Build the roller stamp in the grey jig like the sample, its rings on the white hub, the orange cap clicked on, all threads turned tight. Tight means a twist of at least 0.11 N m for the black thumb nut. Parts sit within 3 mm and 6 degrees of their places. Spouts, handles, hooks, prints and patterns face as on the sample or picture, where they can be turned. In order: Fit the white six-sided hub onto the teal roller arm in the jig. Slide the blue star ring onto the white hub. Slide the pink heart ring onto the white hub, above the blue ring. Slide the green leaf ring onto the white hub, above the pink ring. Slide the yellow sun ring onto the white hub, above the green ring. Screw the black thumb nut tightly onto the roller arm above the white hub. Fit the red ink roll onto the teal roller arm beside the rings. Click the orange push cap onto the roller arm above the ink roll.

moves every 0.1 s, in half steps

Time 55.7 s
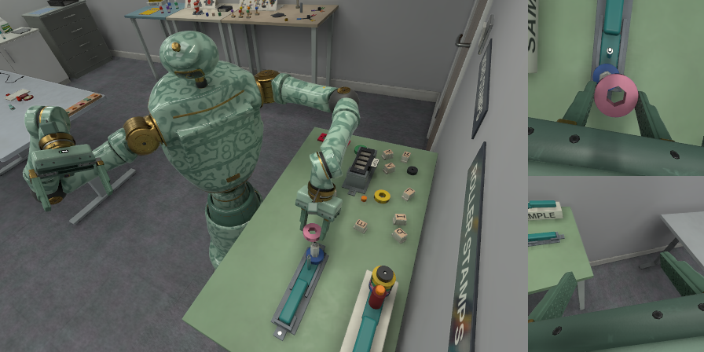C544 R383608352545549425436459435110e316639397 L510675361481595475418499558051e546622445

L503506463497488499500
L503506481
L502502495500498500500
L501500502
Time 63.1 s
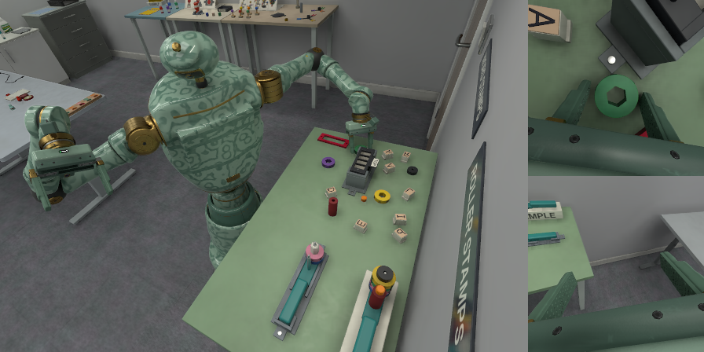C544 R383608353545549425436459435110e316639396 L576702477503594466401499489065e538632556

L498498501501500497483
hold
L500500500500500500500
hold
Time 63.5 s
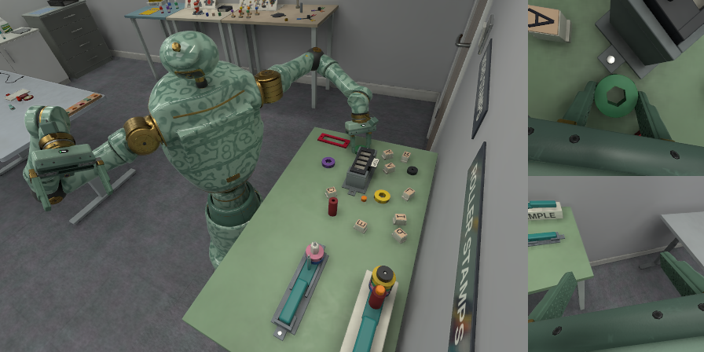C544 R383608353545549425436459435110e316639396 L575702477504594467401500490051e538632556

L500500500500500500496
hold
hold
L500476500e495502504
L500448500e491500509
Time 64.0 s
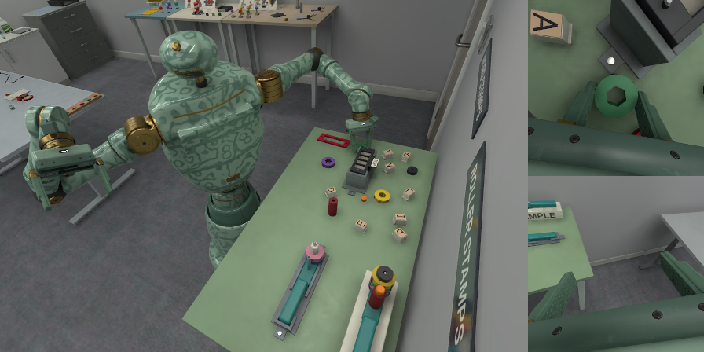C544 R384608353545549425436459435110e316639397 L576699476504594467401500489051e537632556

L498422501e491492509
L497408497e495492504
L490414483
L481432467499500503500
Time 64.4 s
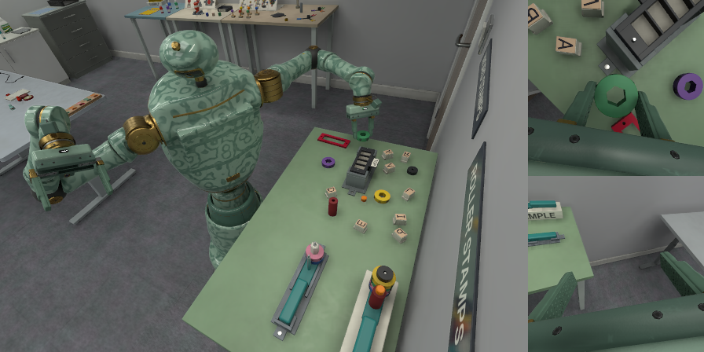C544 R383608353545549425436459435110e316639397 L574681474504594467401501489051e537631557

L466458439
L455480415
L450492404500498500500
L449494402
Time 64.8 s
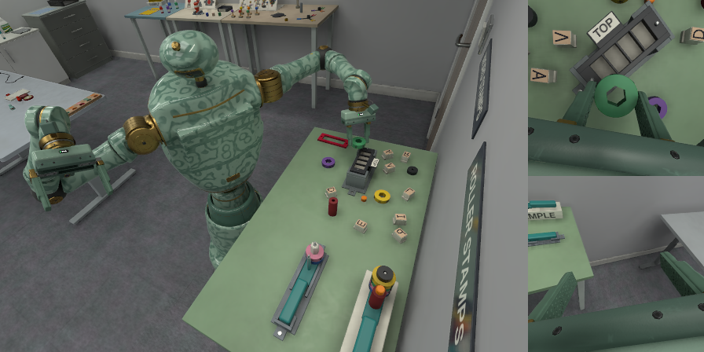C544 R383608353545549425436459435110e316639397 L564677456504594467401500488051e546629547

L447494403
L447496403500500500500
L447496403500498500500
L448496405
